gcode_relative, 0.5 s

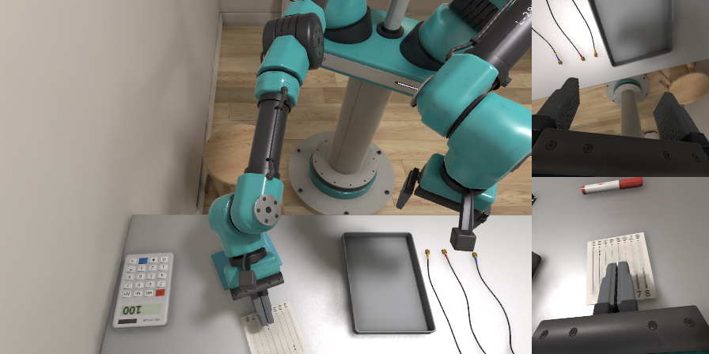R 948 26 46, 60 62 -51, 71 -70 0, 1. L 696 219 193, 0 0 -100, 0 -100 0, 94. Camera 1072 81 712, -50 -23 -84, -44 90 1

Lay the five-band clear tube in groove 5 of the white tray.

T1 G91 G1 X2.6 Y5.9 Z-7.3 A0.1 B-0.1 C-0.2 S4.1
T2 G91 G1 X0.0 Y0.1 Z0.0
